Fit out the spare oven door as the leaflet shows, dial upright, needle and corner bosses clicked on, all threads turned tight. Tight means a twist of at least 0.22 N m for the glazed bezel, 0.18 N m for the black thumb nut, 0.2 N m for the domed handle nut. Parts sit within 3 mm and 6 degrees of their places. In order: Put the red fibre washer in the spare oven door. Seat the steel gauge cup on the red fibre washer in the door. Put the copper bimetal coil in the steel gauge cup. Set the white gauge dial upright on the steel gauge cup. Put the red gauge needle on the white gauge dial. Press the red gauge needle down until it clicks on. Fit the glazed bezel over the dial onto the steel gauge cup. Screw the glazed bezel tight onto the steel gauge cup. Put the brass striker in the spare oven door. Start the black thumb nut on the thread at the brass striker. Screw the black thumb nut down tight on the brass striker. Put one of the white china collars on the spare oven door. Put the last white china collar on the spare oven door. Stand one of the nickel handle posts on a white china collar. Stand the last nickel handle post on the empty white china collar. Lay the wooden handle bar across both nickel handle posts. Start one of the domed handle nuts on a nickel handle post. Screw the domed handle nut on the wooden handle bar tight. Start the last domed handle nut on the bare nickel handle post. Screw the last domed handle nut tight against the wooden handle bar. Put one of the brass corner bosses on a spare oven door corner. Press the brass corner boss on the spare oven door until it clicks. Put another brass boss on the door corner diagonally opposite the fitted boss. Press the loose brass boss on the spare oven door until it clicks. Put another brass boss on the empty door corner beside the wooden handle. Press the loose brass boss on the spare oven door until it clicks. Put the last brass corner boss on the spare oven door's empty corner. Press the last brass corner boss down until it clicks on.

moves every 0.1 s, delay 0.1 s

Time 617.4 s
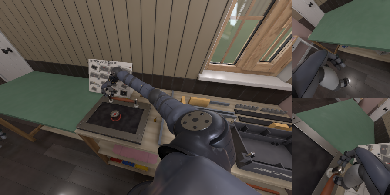C542 R429625395501600501401501516033t517523625i524571626m507571625r490541565l478539559e516590349 L335612300500600500560500420030t515476625i524431625m506431626r490460566l479461560e382574208 E449542

R500502501500494501500
hold
hold
R500500500t500506500i500494500m500496501
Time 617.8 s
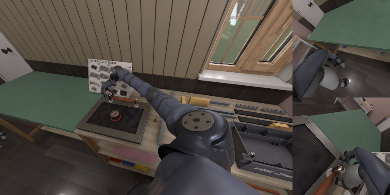C542 R429626396500600501400500497033t514523625i524571626m507571625r490541565l478539559e513588349 L335612300500600500560500420030t515476625i524431625m506431626r490460566l479461560e382574207 E449542

Rt501506500m500496500
Rt501506500i500494500m500495500
Rt501505500i500494500m500494500
Rt501505500i500494500
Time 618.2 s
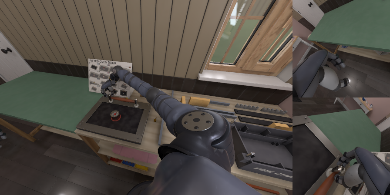C542 R429625395500600501400500498023t514528625i524566626m507566625r490541565l478539559e513588349 L336612300500600500560500420030t515476625i524431625m506431626r490460566l479461560e382574207 E449542

Rt501500500i500499500m500497500
Rt502513496i498493497m499495497
Rt503527490i497486495m499489495r500500497l501500498
Rt505538483i497481493m499484492
Rt505536484i497481493r500500497l501501497
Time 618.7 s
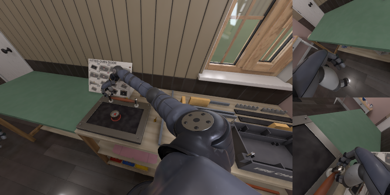C542 R429626395500600500400500498018t514530624i524563626m506563625r490541564l479539558e513588348 L336612300500600500560500420030t515476625i524431625m506431626r490460566l479461560e382574207 E449542

R500500500500509500500i497480492m499483492r500500497
R500500500500527499500t506533486i497481493m499485493l500500498
R500500499500541499500t507524491i498485495m499490496r500500497l500500498
R500500499500547500500t509527489i497484494m500489495l500500498
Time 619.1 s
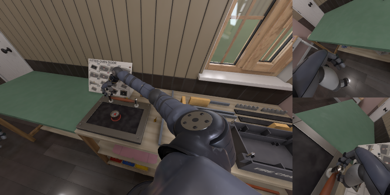C542 R429626395501600500403501523015t510532624i525563625m506561624r490541561l479540555e516590348 L336612299500600500560500420030t515476625i524431625m506431626r490460566l479461560e382574207 E449542

R499500499501548500500t510532486i496481493m500487494r500501497l500501498
R498500499501549500500t511533485i495480492m500487494l500501498
R498500499500549500500t512533485r499501498l500501498
R497500499500550500500r499501498l500501498
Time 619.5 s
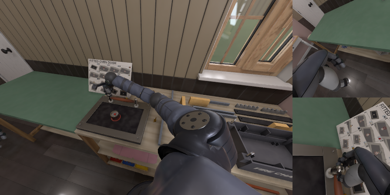C542 R429626396500600500441500581013t510532623i526562625m506559624r490541558l478541552e518595346 L335612300500600500560500420030t515476625i524431625m506431626r490460566l479461560e382574207 E449542

R497500500501550500500t512534484i495480492m500489494
R497500500501550500500
R497500501500550500500
R496500502500550500500
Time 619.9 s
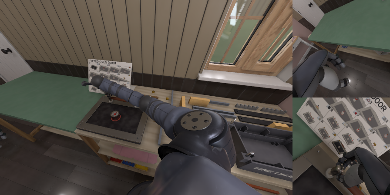C542 R429626395500600500510500599013t510532624i525562625m506559624r490542556l478542551e503596342 L335611300500600500560500420030t515476625i524431625m506431626r490460566l479461560e382574208 E449542

R496500502501544500500
R497500502501526500500t514535484i496480492m500489495r500501500
hold
hold
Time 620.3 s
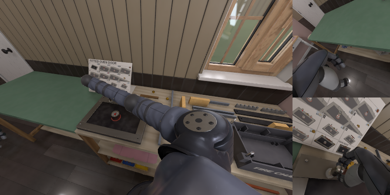C542 R429626395500600500557500582013t509532623i525562625m505559624r490543556l478542551e486588336 L335612300500600500560500420030t515476625i524431625m506431626r490460566l479461560e382574208 E449542

R500501501500500500500t516534483i495479491
hold
R499501502
hold
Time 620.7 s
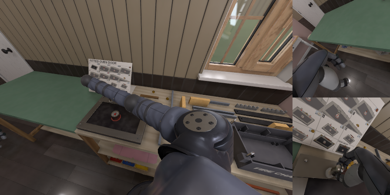C542 R430626395500600500557499582014t514532624i524564626m505558624r490543556l478542551e486588335 L335612300500600500560500420030t515476625i524431625m506431626r490460566l479461560e382574208 E449542

hold
Rt508528488i497481493m500493496
Rt503511497i499492498m500498499
Rt500499500i500501500m500501500
Rt500498500i500502500m500503500
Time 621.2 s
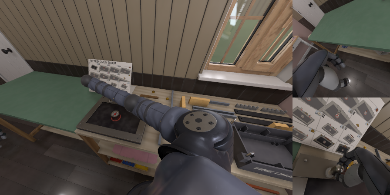C542 R430626395500600500557499582015t515531624i523564626m505558624r490543556l478542551e486588336 L335612300500600500560500420030t515476625i524431625m506431626r490460566l479461560e382574208 E449542

Rt500498500i500503500m500504500
Rt501498500i500504500m500504500
Rt501494500i500507500m501510501r500500503l500499501
Rt502494500i500504500m501510501r500499504l501498505
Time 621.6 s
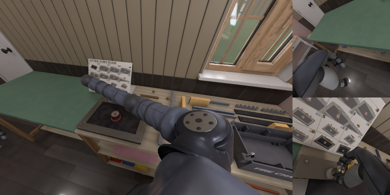C542 R430626395500600501557500582023t514526624i523567626m505562624r490543556l478542551e486588335 L336612300500600500560500420030t515476625i524431625m506431626r490460566l479461560e382574207 E449542

Rm501507501r500498507l500499504
Rt500499500l501498504
R500500500500498500500t500501500r500500503l501498503
R499500501500482500500r500500502l501499503
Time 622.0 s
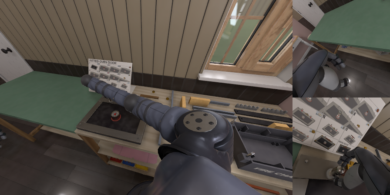C542 R429626395500600500557500582035t515521624i523572626m506571625r490541563l478540556e486588335 L336612300500600500560500420030t515476625i524431625m506431626r490460566l479461560e382574207 E449542

R498499502500464500500r500500502
R500500501499455500500
R501499500499452500500r500499501l500500501
R501500500500452500500r500499501e545509515
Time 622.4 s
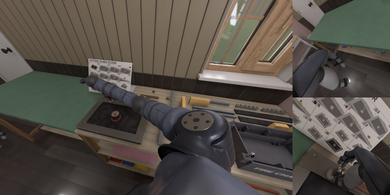C542 R429626396500600500517500599034t515522624i523572626m506571625r490541565l479539558e498595339 L336612300500600500560500420030t515476625i524431625m506431626r490460566l479461560e382574207 E449542

R500500500500452501500
R500500499499452501500
R500499500499452501500
R500499501499453500500
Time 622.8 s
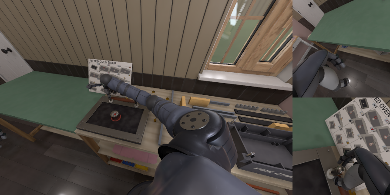C542 R429626395501600501449500586034t515522624i523572626m506571625r490540566l479539559e515597344 L336612300500600500560500420030t515476625i524431625m506431626r490460566l479461560e382574207 E449542

R501500501499453500500
R501499501499453501500
R501500502499455501500t497500500
R501501502500470501500t494500500
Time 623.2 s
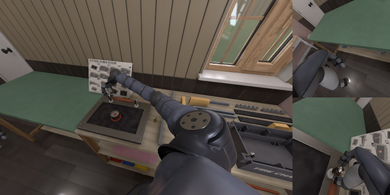C542 R429626395501600500405501532034t519523624i523572626m506571625r490540566l479539559e518593348 L336612300500600500560500420030t515476625i524431625m506431626r490460566l479461560e382574208 E449542

R500502501500487501500
hold
Rt497498501
hold
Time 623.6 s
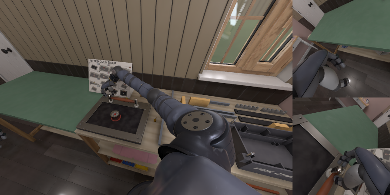C542 R429625395500600501400500505033t515524624i523572626m506571625r490540566l479539559e514590348 L336612300500600500560500420030t515476625i524431625m506431626r490460566l479461560e382574207 E449542

Rt498499500i500498499m500499500
Rt500505500i500493500m500495500
Ri500494500
Ri500495500m500495500
Rt501505500i500496500m500495500
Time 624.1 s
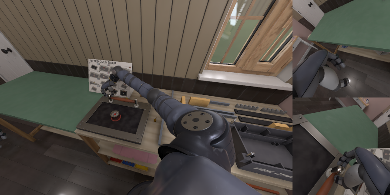C542 R429626396500600501400500505025t514526624i523566626m506568625r490540566l479539559e514590348 L336612300500600500560500420030t515476625i524431625m506431626r490460566l479461560e382574207 E449542

Rt501505500i500499500m500495500
Rt501500500m500495500
Rt502509497i499494498m500497498
Rt503522492i498487496m500491495r500500497l500501498
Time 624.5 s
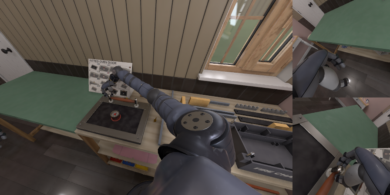C542 R429626396500600501400500505021t514528625i524566626m506563626r490540566l479539559e514590348 L336612300500600500560500420030t515476625i524431625m506431626r490460566l479461560e382574207 E449542

Rt505535485i498481493m499485492l501500497
Rt505536484i497481493m499485493r500500497l501501497
R499500499500513500500i497481493r500500497l501501498e504511496
R499500499500533500500i496480493r500500497l501501498e506525489
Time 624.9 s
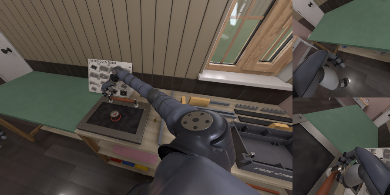C542 R429626396500600501400500506016t513531624i525564625m505561624r490540563l479539556e514590348 L336612300500600500560500420030t515476625i524431625m506431626r490460566l479461560e382574207 E449542

R499500499500548500500t508533485r500500497l500500498
R499500499500553500500t513531486r500500497l500500498
R500500500501554500500
R499499499501554500500t517530487i496481492r500501498l500501498
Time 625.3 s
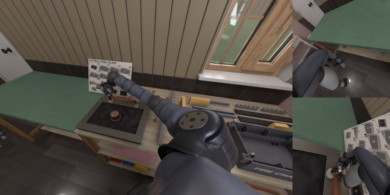C542 R429626395500600500427500569011t505535622i525562625m505560624r490540559l479540553e516598344 L335612300500600500560500420030t515476625i524431625m506431626r490460566l479461560e382574207 E449542

R498499500501555499500
R498499500500555499500t519530487r500501498
R496499498501554500500t518530486i496481492m500493496l500501499
R494499499501554500500t512530487i496481493m500493498r500501499
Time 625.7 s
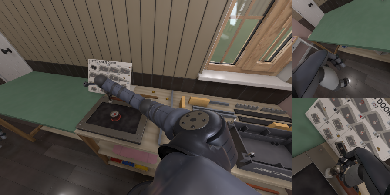C542 R430626396500600499498501600003t506538621i524561625m505551620r490541557l478541552e503600339 L335611300500600500560500420030t515476625i524431625m506431626r490460566l479461560e382574207 E449542

R492498499501542500500
R490497499501521500500t512523489i498483494r499501499 L497502500
Rt513522490i499483494m500490496r499501499
Rr499501499 L499501499
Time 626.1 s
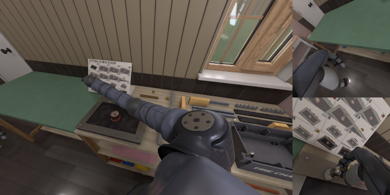C542 R430626396500600500545500589000t503546619i522557624m506554622r490542556l478542551e488593334 L335611299500600500560500420030t515476625i524431625m506431626r490460566l479461560e382574207 E449542

Rt515523489i497482493m499488494
Rt515524489m497486494
R497501500500500500500i496482492m497486493r500501500 B500500500
Rt516523489i499481492
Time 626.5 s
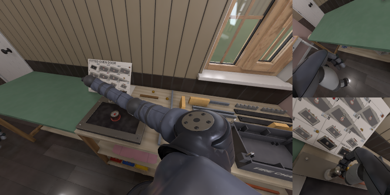C542 R430626396500600501546499589000t502547619i521557625m504555624r489543556l478542551e488593334 L335611299500600500560500420030t515476625i524431625m506431626r490460566l479461560e381574207 E449542

Ri499481492
Rt514521489m500483491
R495501497m499482491 L499501500
hold
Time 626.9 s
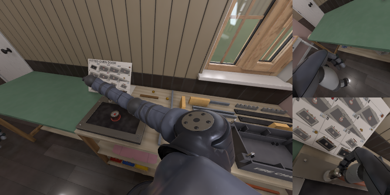C542 R431626397500600501546499589000t507553617i518552624m502557626r490543556l478542551e489593334 L335612299500600500560500420030t515476625i524431625m506431626r490460566l479461560e382574207 E449542

R497500495
R500499499500500500500
Rt512516490
Rm502482490
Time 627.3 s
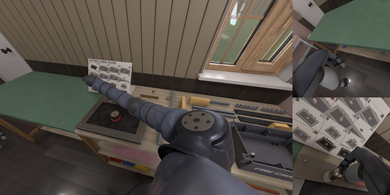C542 R432626397500600501546499589000t507553618i518550623m503558626r490543556l478542551e489593334 L335612299500600500560500420030t515476625i524431625m506431626r490460566l479461560e382574207 E449542

hold
Rt511516490i502488494
Ri502489495m495483491
Rt509515489 L499500499
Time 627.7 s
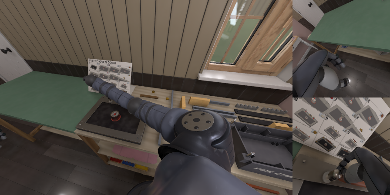C542 R432626397500600501547499588000t510553617i521549623m510558626r490543556l478542551e489593334 L335612299500600500560500420030t515476625i524431625m506431626r490460566l479461560e382574207 E449542

Ri499490496
Rt505510492i497491496
Rt502496501i497497498m501501500r500499501l500499501
Rt499475510i498511502m501516506r500498505l501499504
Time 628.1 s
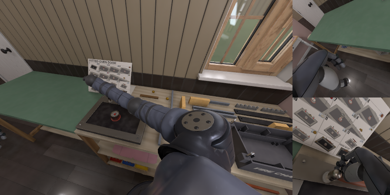C542 R432626397500600501547499588000t516564609i526548623m505541618r490543556l478542551e489593334 L335612299500600500560500420030t515476625i524431625m506431626r490460566l479461560e382574207 E449542

Rt499461512i500521503m501525508r500499506l501498507
Rt499459512i502522503m501526507r500499504l500499504
Rt499456511i502516501m501519504r500500502
Rt500457509i499507500r500500502l500500502
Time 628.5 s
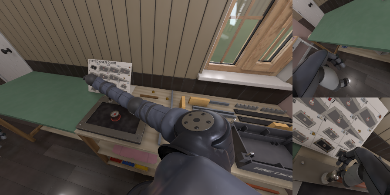C542 R432625398500600501547499588007t515545616i527569626m505567626r490541562l478540557e489593335 L335611299500600500560500420030t515476625i524431625m506431626r490460566l479461560e381574207 E449542

R491506493t503459507i498502500r500500502 L497502499
Rt508464506i498500500r500500502
Rt508490501r500500502l501500501
Rt500512500m500500499
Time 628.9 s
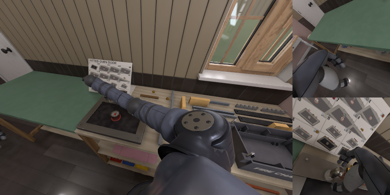C542 R431626396500600500546500589052t515505624i525572626m506572626r490541564l478540559e489593334 L335612299500600500560500420030t515476625i524431625m506431626r490460566l479461560e382574207 E449542

R504499502t497517500r500499501 L503498501
Rt497514500r500499501 L502499502
R501500501t499508500i499499500m500499500
R500500500t500506500
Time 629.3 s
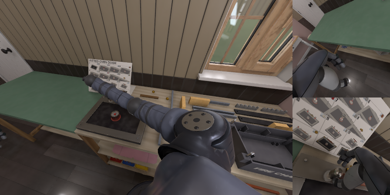C542 R431626397500600501546499589039t515518625i525572626m506572625r490540566l479540559e489593334 L336612300500600500560500420030t515476625i524431625m506431626r490460566l479461560e382574207 E449542

R500500500t500506500 L500500499
R500500500500497500500t500506500
R497499499499480500500t500507499
R493499497499461500500
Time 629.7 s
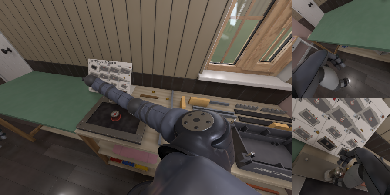C542 R431626397500600500542500591036t515520625i524571626m506571625r490540566l479540559e489594334 L336612300500600500560500420030t515476625i524431625m506431626r490460566l479461560e382574207 E449542

R495499496499451500500t500506499
R499499498500449501500t500504499
R501499499500448501500e543507515
R501499499500448501500t500500499
